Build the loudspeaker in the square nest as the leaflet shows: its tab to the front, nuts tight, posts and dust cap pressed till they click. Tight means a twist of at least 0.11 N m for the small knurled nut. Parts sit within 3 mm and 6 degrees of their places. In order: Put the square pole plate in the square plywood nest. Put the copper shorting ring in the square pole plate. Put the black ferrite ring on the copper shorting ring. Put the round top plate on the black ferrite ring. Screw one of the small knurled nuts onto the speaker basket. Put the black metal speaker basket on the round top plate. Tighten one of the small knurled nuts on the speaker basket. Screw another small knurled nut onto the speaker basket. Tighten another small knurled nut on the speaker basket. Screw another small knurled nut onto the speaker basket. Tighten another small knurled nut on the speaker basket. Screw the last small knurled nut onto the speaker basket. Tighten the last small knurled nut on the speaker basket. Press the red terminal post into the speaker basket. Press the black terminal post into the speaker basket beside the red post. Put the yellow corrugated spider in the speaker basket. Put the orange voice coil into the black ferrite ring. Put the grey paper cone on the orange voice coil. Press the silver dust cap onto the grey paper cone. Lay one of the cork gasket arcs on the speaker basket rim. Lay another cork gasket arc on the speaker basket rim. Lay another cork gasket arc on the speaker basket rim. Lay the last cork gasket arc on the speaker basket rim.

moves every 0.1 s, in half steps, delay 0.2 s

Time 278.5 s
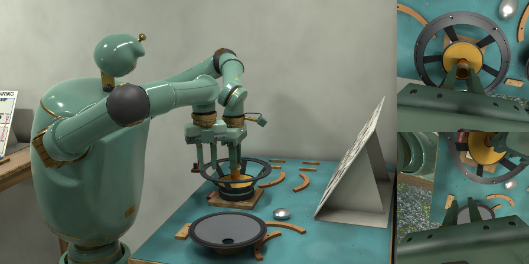C516 R500618568500600500599500515024e459556510 L522628601500600499462499408028e520557673

L498502501
hold
L498504501
L497510499
L499516498
L500518500
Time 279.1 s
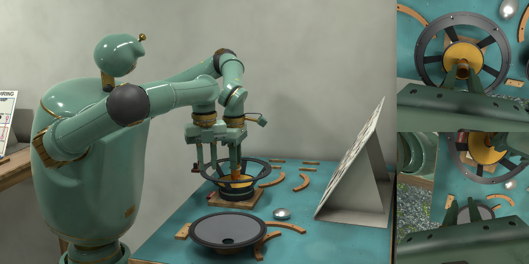C516 R500618569500600500599500515024e459556510 L522629601500600499462499408028e520558673

L500516500
L498518501
L498520501
L498522501
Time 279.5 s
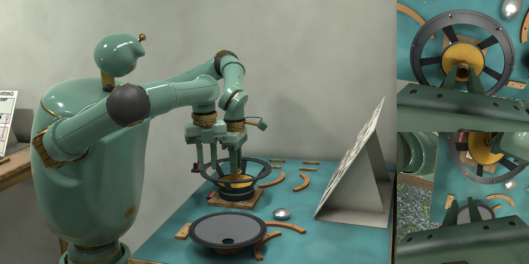C516 R500618569500600500599500515024e459556510 L522633601500600499462499408028e521559672

L498520501
L498516501
L498512501
L498508501
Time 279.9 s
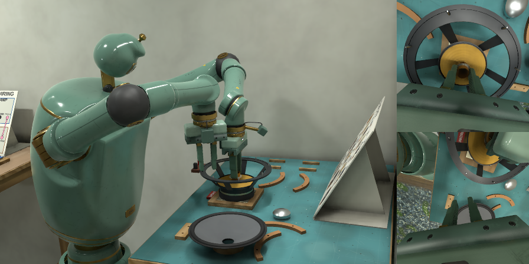C516 R500618569500600500599500515024e459556510 L522637601500600499462499408028e522562672

hold
hold
hold
L499510498
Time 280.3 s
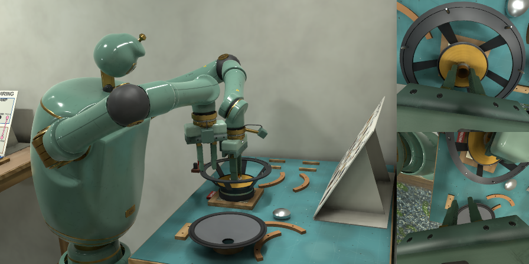C516 R500618568500600500599500515024e459556510 L522637601500600499462499408028e522562672

L499516498
L498514501
hold
hold
R506514478500500500476 L498504501500500500514
